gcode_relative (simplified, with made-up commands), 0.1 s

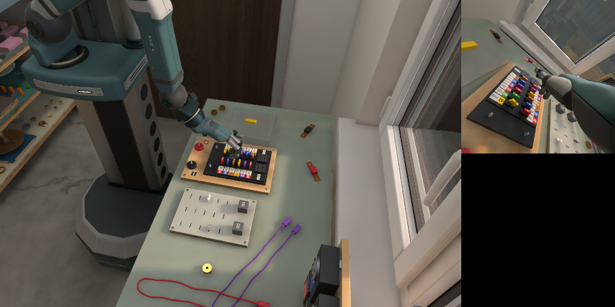R 115 474 778, 2 9 -100, 14 99 9, 0, tips 63 97 79, 23 81 105, 4 85 112. Base. Camera 797 659 1533, -66 -15 -73, -22 98 -1

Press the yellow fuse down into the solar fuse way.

M100 (index) 0.0 -6.3 -3.4
M100 (middle) 0.0 -6.8 -3.9
